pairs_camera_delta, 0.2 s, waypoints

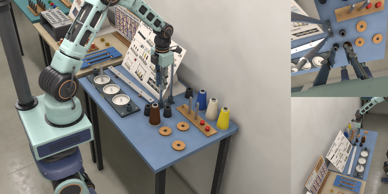R 72 -64 1640, -1 79 62, 56 51 -65, 33. Base. Camera 1151, 0 -79 -62

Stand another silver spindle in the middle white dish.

position x=+52 y=+6 z=+6 rotation rx=+0.0 ry=-10.6 rz=-8.3 | base forward=+0 left=+0 turn_left=+0.0
